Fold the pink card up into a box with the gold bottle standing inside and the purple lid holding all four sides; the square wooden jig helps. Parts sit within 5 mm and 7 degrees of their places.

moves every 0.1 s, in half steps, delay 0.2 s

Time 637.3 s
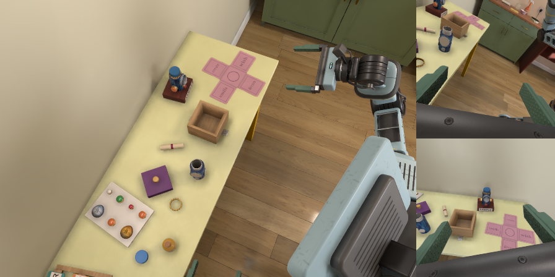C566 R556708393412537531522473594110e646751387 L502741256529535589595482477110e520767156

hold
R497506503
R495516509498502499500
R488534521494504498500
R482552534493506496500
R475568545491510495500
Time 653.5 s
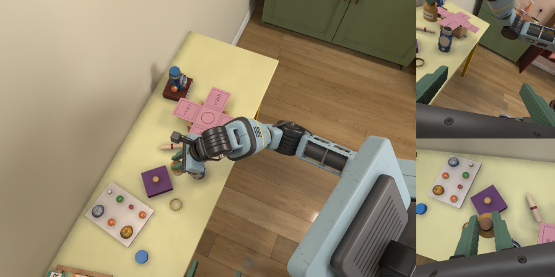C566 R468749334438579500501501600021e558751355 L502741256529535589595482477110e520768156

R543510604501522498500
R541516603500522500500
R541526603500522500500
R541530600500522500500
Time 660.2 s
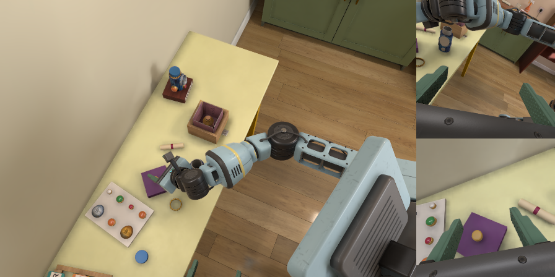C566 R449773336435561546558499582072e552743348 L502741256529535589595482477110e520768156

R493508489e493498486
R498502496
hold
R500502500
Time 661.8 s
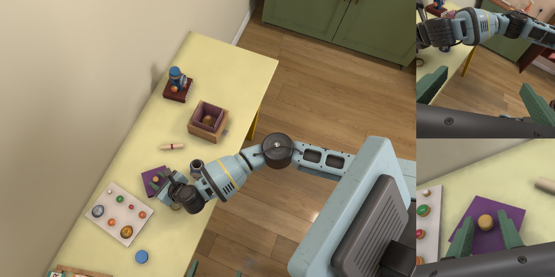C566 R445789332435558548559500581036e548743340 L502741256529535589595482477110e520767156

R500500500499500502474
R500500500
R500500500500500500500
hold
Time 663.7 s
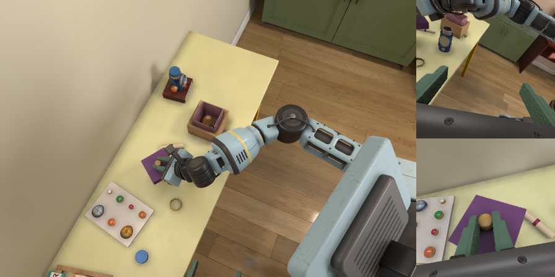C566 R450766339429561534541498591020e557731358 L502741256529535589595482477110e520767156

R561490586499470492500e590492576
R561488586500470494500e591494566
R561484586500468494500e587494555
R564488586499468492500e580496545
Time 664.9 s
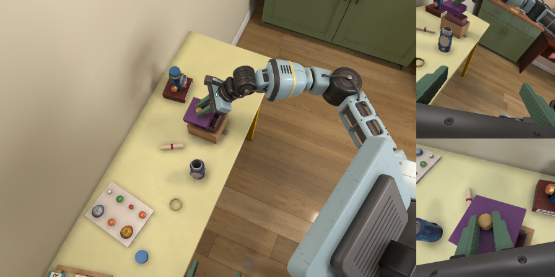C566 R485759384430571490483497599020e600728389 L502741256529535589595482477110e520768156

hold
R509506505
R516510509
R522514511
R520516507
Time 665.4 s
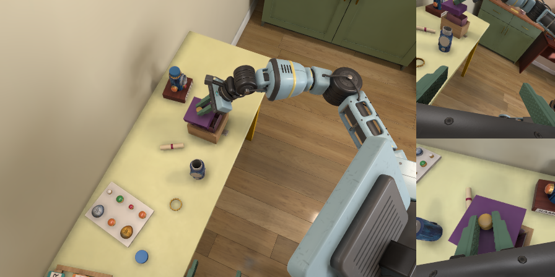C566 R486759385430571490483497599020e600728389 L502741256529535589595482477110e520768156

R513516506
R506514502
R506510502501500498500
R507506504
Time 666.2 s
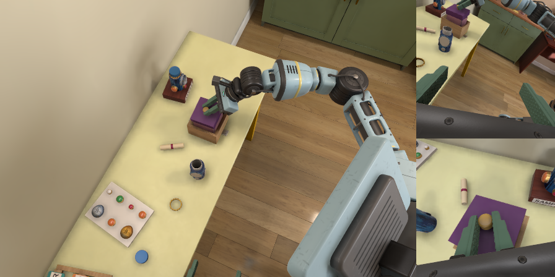C566 R491764387430571491483496599020e606730391 L502741256529535589595482477110e520768156

R505506504493500518500
R504508501493500515500
R500512500495500509500
R498516499498500506500
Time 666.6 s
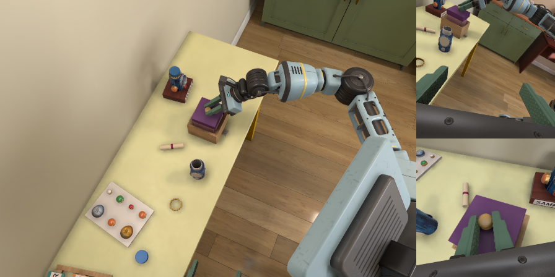C566 R492765388423563488484499599020e612732392 L502741256529535589595482477110e520768156

R498518499
R498518499
R498516499
R500512500
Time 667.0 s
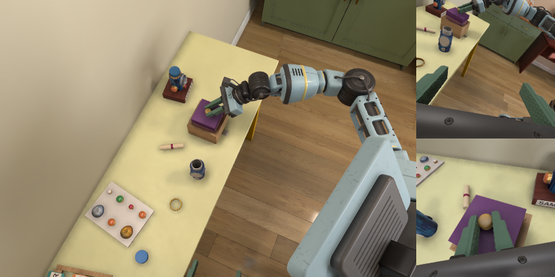C566 R492768388420558487484500599020e613734392 L502741256529535589595482477110e520768156

R500508500
hold
hold
R500504500
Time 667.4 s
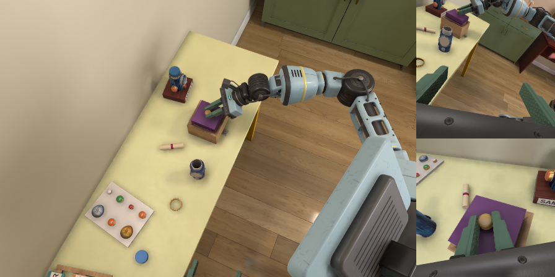C566 R492770388419558486484501599020e613735392 L502741256529535589595482477110e520768156

R500502500501500498518
hold
hold
R500498500
hold
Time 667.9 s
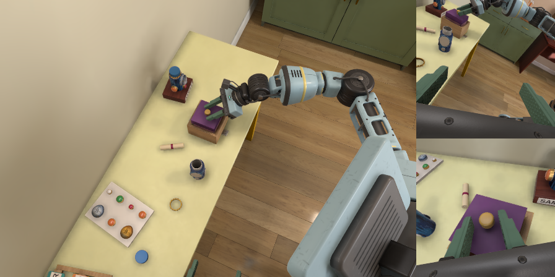C566 R492770388420558487484500599038e613735392 L502741256529535589595482477110e520768156

hold
hold
R502490501500500500540
R503478500500500500540
R509456502500500500540
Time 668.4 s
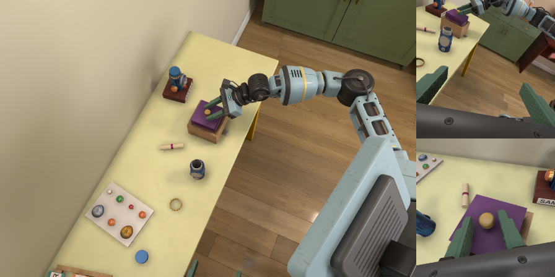C566 R492770388420558487484500599038e613735392 L502741256529535589595482477110e520768156

R516440503500500500540e516474503
R522432505500500500540e516474503
R523434504
R521450502
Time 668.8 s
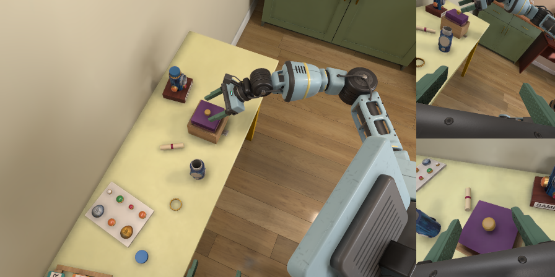C566 R494761388420558487484500599084e615732392 L502741256529535589595482477110e520767156

R514468502
R507486501
hold
hold
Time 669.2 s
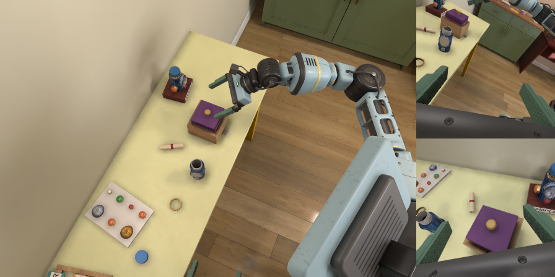C566 R498751389420558487484500599109e619729393 L502741256529535589595482477110e520768156

hold
hold
hold
hold
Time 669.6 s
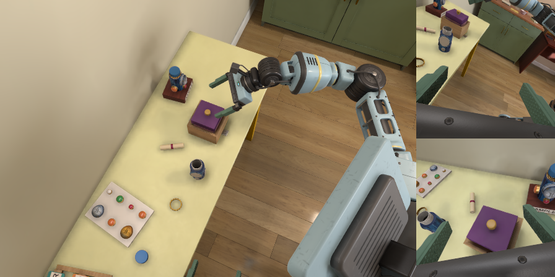C566 R498750389420558487484500599109e619729393 L502741256529535589595482477110e520768156

hold
hold
hold
hold
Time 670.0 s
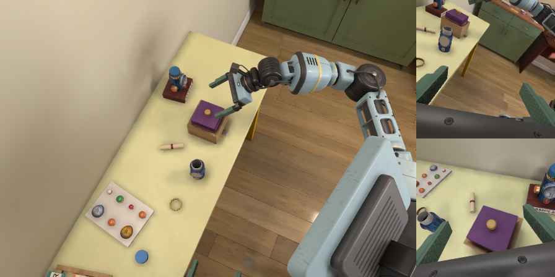C566 R498750389420558487484500599109e619729393 L502741256529535589595482477110e520767156

done
